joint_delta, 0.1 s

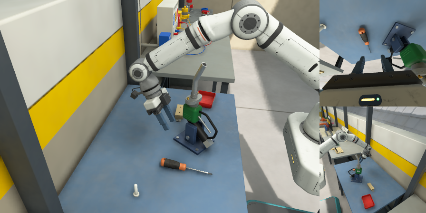R joints -6 52 74 7 83 12, 608 85 181, -49 8 -87, -15 -99 0, 47. Torso joints 511. Base. Camera 448 816 744, 22 -81 -55, -97 -26 0

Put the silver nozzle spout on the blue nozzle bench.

R520428539495479523500 B500500500
